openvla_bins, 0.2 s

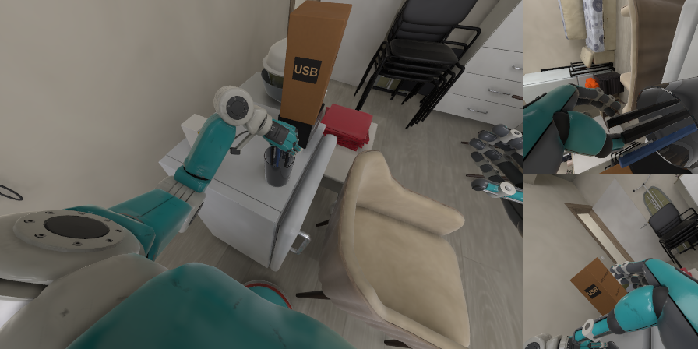R 215 -16 164, -76 -60 23, 64 -67 36, 63, tips 10 -8 81, 14 69 82, 3 70 83, -8 70 80, -19 69 68. L 59 -61 406, 33 8 94, -82 -46 33, 23, tips 10 -14 82, 16 -47 83, 4 -48 83, -7 -26 44, -14 -26 40. Camera 427, 0 -58 -81

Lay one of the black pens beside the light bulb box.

128 128 128 128 128 128 255 128 128 128 128 128 128 128 128 128 128 128 128 128 128 128 128 128 128 128 128 128 54 128 124 128 128 132 128 128 133 128 128 128 128 128 128 128
